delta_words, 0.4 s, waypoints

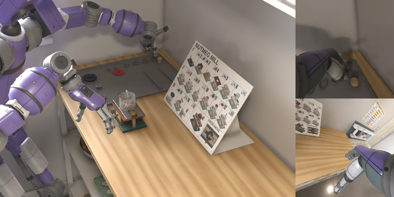R -170 856 1207, 0 100 0, 93 0 -36, 96, tips 15 -12 123, 21 106 124, 4 106 125, -13 107 122. L 26 1077 2123, 28 95 14, 43 0 -90, 9, tips 15 -29 124, 16 -62 125, 7 -44 66, -10 -42 59. Base. Camera 1120, 0 54 84, 100 0 0

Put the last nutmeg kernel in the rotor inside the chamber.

R right 0 L up 9 away 1 close 9t500497499i501504499m500500500r500501501 B500500500
